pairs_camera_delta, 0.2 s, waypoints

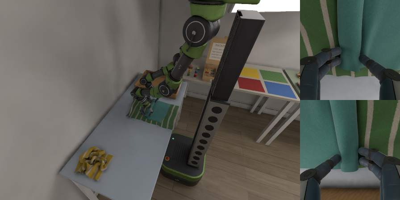R 30 7 1407, 7 77 64, -93 -18 32, 35, tips 0 -27 145, 12 25 146, -12 26 146. L -28 124 1275, 7 77 64, 93 18 -32, 35, tips 0 27 145, 12 -25 147, -12 -25 146. Base. Camera 1760, 0 -75 -66

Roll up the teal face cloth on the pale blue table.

R: position x=+13 y=-4 z=-11 rotation rx=-0.7 ry=+1.3 rz=-1.5 thumb thumb_x=+0 thumb_y=+0 thumb_z=+0 index index_x=+0 index_y=+0 index_z=+0 middle middle_x=+0 middle_y=+0 middle_z=+0 | L: position x=+13 y=-5 z=-10 rotation rx=+0.0 ry=+0.1 rz=+0.0 grip=-1 thumb thumb_x=+0 thumb_y=+0 thumb_z=+0 index index_x=+0 index_y=+0 index_z=+0 middle middle_x=+0 middle_y=+0 middle_z=+0 | base forward=+0 left=+0 turn_left=+0.0
